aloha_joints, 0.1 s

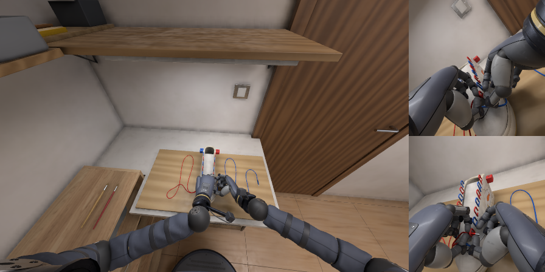R joints 15 41 -62 109 -12 -20 121, 431 -8 938, 7 86 -50, 100 -9 -2, 5, tips 17 32 106, 18 61 108, 6 44 74, -10 40 66, -21 39 60. L joints 10 20 -65 114 -41 -71 65, 434 8 943, 46 0 -89, -88 12 -46, 0, tips 18 -37 106, 20 -53 108, 6 -45 63, -10 -43 56, -22 -42 51. Torso joints 846. Base. Camera 131 7 1560, 71 6 -70, 8 -100 0
[0.171, 0.341, -1.126, 1.988, -0.715, -1.243, 1.135, 0.00, 0.018, -0.037, 0.106, 0.020, -0.053, 0.108, 0.006, -0.045, 0.063, -0.010, -0.043, 0.056, -0.022, -0.042, 0.051, 0.270, 0.714, -1.090, 1.895, -0.205, -0.347, 2.103, 0.05, 0.017, 0.032, 0.106, 0.018, 0.061, 0.108, 0.006, 0.044, 0.074, -0.010, 0.040, 0.066, -0.021, 0.039, 0.060, 0.846, 0.000, 0.000, 0.000]

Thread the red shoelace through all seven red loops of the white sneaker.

[0.172, 0.337, -1.127, 1.982, -0.717, -1.244, 1.136, 0.00, 0.018, -0.041, 0.104, 0.021, -0.047, 0.104, 0.007, -0.045, 0.063, -0.011, -0.042, 0.057, -0.021, -0.042, 0.051, 0.271, 0.715, -1.089, 1.894, -0.204, -0.345, 2.104, 0.00, 0.017, 0.037, 0.106, 0.018, 0.056, 0.108, 0.007, 0.044, 0.074, -0.010, 0.040, 0.066, -0.021, 0.039, 0.060, 0.846, 0.000, 0.000, 0.000]
